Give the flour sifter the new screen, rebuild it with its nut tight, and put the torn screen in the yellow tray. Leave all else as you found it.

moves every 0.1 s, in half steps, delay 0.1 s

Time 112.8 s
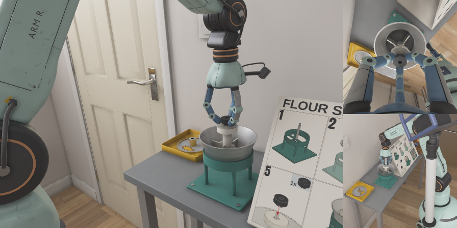C520 R530565410500600500433500426025t500480646i518511646m482511646e469460365

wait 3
R500496500
hold
R498496499
hold
hold
R500498500500498500500t500506498i494496497m506495497
R500498500500496500500t500500501i499500500m501500500
R498498499500494500500t500498500i502501500m498501500
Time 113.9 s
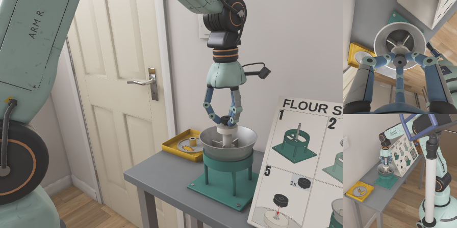C520 R530565410500600500434500425027t500479647i518511646m481511646e469460365

R498498499500484500500t500496500i504502500m497502500
R500500500500448500500t500497499m497502500
R500500500500412500500i502501500m498501500
R500500500498396499500t500498500
R500500500498390499500
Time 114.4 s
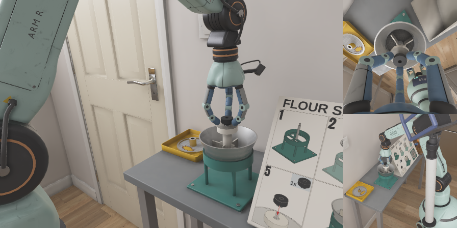C520 R530565410500600500487500401035t500475647i522513646m478513646e469460365

R500500500500390500500i501500500
R501500498500390500500t500499500
R501500498500392500500m499501500
R500500500500392500500
R500500500500392500500
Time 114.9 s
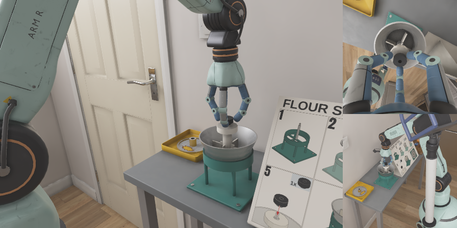C520 R530565410500600500579500439037t500474647i523513646m477513646e469460365

R500500500500392500500
R500500500500390500500
R500500500500392500500
R500500500500392500500
R500500500500392500500
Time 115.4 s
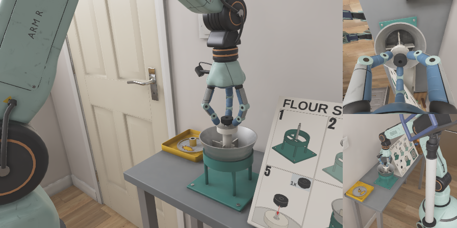C520 R530565410500600500593500537037t500474647i523513646m477514646e469460365

R500500500498392499500
R500500500498392499500
R499500502500390500500
R502500501500390500500
R502500501500390500500
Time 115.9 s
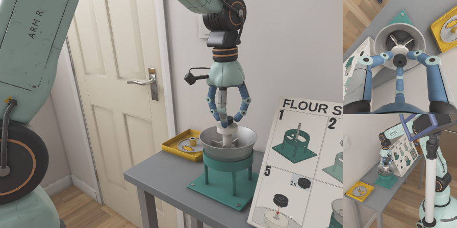C520 R530565410500600500516500599037t500474647i523513646m477514646e469460365

R500500500500392500500
R498500499500392500500
R500500500501390498500
R500500500501392498500
R500500500498392499500
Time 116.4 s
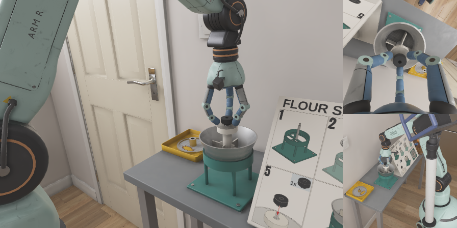C520 R530565410500600501423500563037t500474647i523513646m477514646e469460365

R500500500498392499500
R500500500500392500500
R500500500500392500500
R500500500500400500500
R500500500500438500500
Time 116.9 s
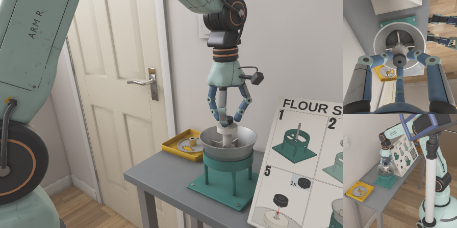C520 R530565410500600500405500468037t500474647i523513646m477514646e469460365

R500500500501478498500
hold
hold
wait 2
R500502500
hold
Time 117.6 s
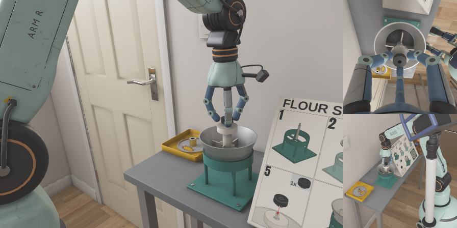C520 R530565410500600500409500459037t500474647i523513646m477514646e469460365

hold
hold
R500500500500502500500t500505500i496498500m504498500
R500500500500504500500
R500500500500504500500t500505500m504498500
R500500500499504502500t500501500i496498500m504497500
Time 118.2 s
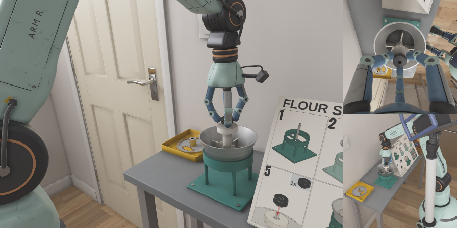C520 R530565410500600500408500461030t500477647i520512646m480512646e469460365

R500500500499506502500i496498500m504497500
R500500500500512500500i501500500m501499500
R500500500500548500500t500506498i495497498m504497498
R500502500500588500500t500511496i490495495m510494495
R500502500500606500500t500512495i486494493m512492493
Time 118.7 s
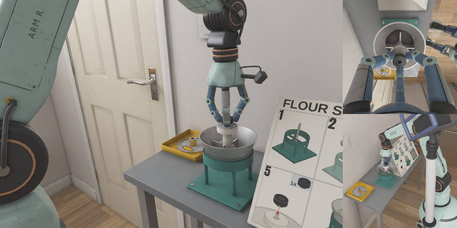C520 R530565410500600500401500487027t500478647i519510647m482511647e469460365

R500500500500610500500t500511495i486494493m513491493
R500500500500608500500
R500500500500610500500
R500498500500610500500i486494494
R500498500502608501500
